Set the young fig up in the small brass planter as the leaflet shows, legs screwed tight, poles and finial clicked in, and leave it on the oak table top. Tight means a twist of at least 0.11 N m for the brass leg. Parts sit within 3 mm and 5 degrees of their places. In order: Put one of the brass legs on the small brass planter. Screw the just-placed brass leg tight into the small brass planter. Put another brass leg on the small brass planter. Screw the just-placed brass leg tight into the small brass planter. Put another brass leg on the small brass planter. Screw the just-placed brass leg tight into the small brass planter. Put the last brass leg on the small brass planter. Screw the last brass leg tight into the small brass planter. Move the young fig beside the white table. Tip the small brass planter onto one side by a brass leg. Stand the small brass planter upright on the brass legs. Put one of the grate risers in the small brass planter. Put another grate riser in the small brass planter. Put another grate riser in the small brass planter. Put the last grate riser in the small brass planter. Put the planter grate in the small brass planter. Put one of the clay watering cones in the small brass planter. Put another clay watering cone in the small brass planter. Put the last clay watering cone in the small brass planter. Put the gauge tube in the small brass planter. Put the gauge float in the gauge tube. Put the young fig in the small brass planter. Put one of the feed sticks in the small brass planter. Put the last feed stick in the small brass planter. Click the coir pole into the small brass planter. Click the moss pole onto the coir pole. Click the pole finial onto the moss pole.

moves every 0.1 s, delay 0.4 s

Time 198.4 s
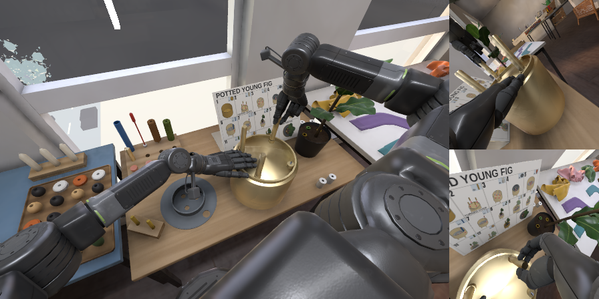C550 R542598371467591476573541555012t514535624i523561625m505564625r490543556l478541551e601548319 L502635337527595512410530467030t555396574i527356596m504345601r482355596l460378585e420585265 E462548

Lm504516515
Rt502525489i498490496m500483492 Li500503504m504515514l500500501
R499500499499502501500t501512496i499495499m500492497 Li499503504r501503503
R499500499499504502500t500499500i500501500m500501500 Lm504517515l500501502
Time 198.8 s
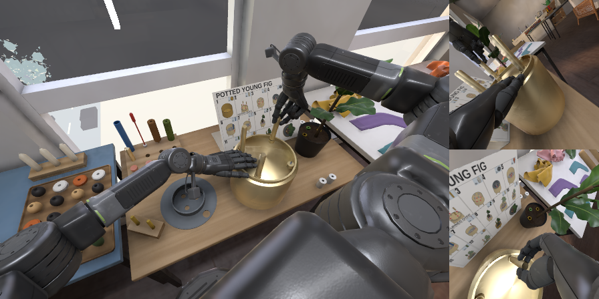C550 R542598371464591480580541544012t514535624i524560625m505564625r490543556l478541551e600548320 L502635337527595512410530467030t556396574i527356596m504346601r482356597l460379586e420585265 E462548

R499500499499496502500 Li499503503m504516515r501503504l500500501
R499500500500483501500t500499500i500502500m500502500
R498499501500466500500t500498500i500502500m500503500 Ll499500500
R498499501500452500500t500496500i500503500m500504500 Lm503517516r500501502
R497499501500445500500t500494500i499505500m500502500r500498504l500500503
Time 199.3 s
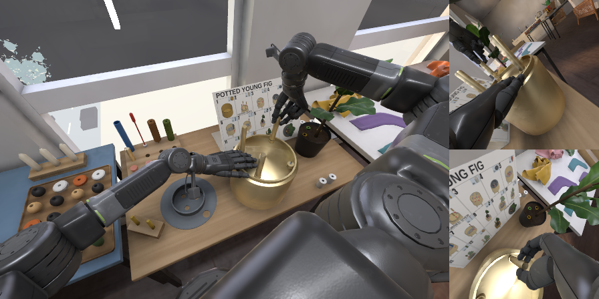C550 R542598371463591480580542544015t514533624i524562625m505565625r490543556l478541551e600548320 L502635337527595512410530467030t556396575i527357597m504347601r483356598l460377585e420585265 E462548

R497499501500444500500i499505500m501500500l500499503 Lt494498499m504516515r500501501
R497499501500443500500t501497500r500498506l501498506 Lr500500501l500502502
R497499501500443501500i500500501
R497500500500442501500r500500504l500500503 Lt493498499
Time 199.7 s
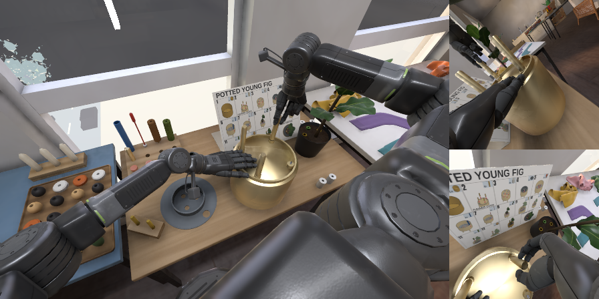C550 R542598371482591462540542581023t514529624i524566625m505569625r490543557l478541552e602548318 L502635337527595512410530467030t555396575i527357597m504347602r482355598l460376584e420585265 E462548

R497500499500443500500i500498500r500500502l500500502 Ll499501501
R497499498501443500500r500500502 Lt494498499i500502502r500501501l499502502
R497499498501443500500r500500502 Lt493498500l499501500
R498500498500443500500l500500501 Lr500500499l499502501
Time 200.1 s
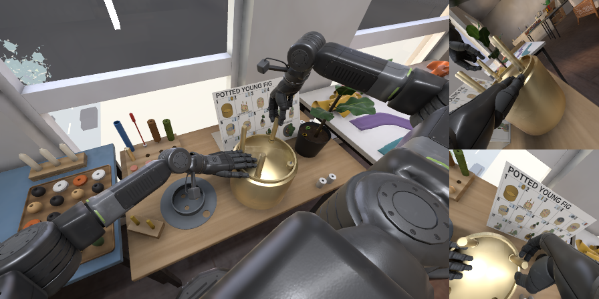C549 R542598371515590460468543585027t515526624i524569626m506568625r490541563l479540558e602548318 L502635337527595512410530467030t555396574i526357597m504347602r482356598l460376585e420585265 E462548

R498500498500442500500r500499501 L497510498l499501500
R499500498500443500500 Lt494497500m504515514l499502500
R500499498500443500500 Ll499500498
R500499498500443500500 Lt493497499r500499500l499500499
